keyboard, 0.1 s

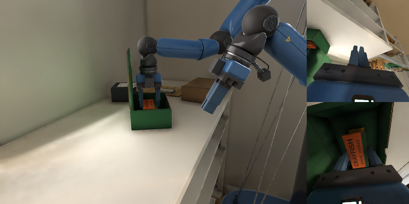R -23 280 804, 0 100 0, 100 0 7, 54. L 134 188 504, -48 88 -3, -1 -4 -100, 6. Base. Camera 342, -1 32 95, 100 3 0

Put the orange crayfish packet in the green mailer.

R> f8 x2 L> z2
